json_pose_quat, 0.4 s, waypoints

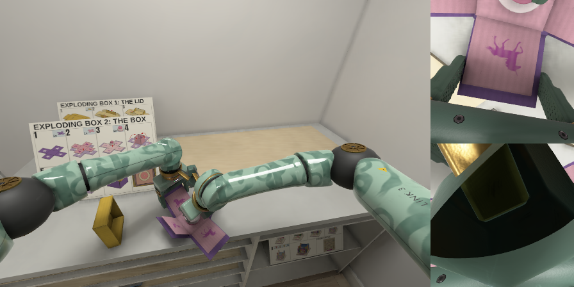R 511 -2 54, 41 29 -86, 57 -82 0, 16. L 584 54 40, 5 3 -100, -57 82 0, 86. Base. Camera 178 -16 530, 81 -15 -56, -18 -98 0
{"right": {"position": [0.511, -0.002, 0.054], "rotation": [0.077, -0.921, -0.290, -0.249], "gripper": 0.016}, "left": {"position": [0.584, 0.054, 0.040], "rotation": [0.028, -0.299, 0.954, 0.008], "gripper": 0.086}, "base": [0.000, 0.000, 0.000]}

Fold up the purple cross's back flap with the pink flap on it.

{"right": {"position": [0.511, -0.002, 0.046], "rotation": [0.076, -0.922, -0.290, -0.244]}, "left": {"position": [0.558, 0.034, 0.076], "rotation": [-0.074, -0.300, 0.951, -0.023], "gripper": 0.081}}
